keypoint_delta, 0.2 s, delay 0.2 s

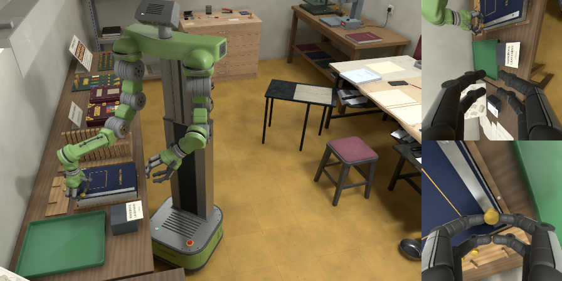R -646 1161 1169, -6 100 1, -27 0 -96, 19, tips 18 -17 131, 18 18 131, -18 8 127, -18 -8 127. L -252 930 1050, -73 67 -13, 66 75 12, 20, tips 18 18 147, 18 -18 146, -18 -18 146, -18 18 147. Base. Camera 1208, -1 58 81, 100 1 0

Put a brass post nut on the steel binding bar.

R507499510521501479498501535t500505496i500492496m500500500r500500500 L500500500497497499503503500t500500500i500501501m500501501r500500500 B500500500
